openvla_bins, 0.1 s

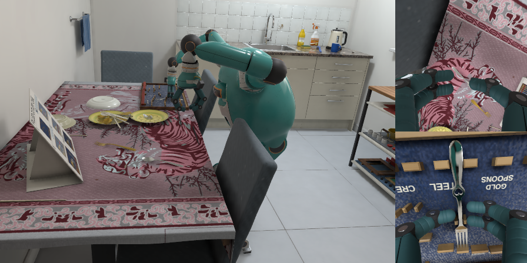R -188 -228 2256, -13 94 33, 13 34 -93, 16, tips 0 -17 129, 12 16 131, -12 16 130. L -35 -75 1222, -6 92 39, -87 15 -48, 21, tips 0 20 130, 12 -18 130, -12 -18 130. Base. Camera 690, 6 -92 -38

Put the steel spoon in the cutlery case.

128 123 126 128 128 128 32 128 128 128 128 128 128 128 128 128 128 128 128 128 128 128 44 128 128 128 128 128 128 128 128 128 128 128 128
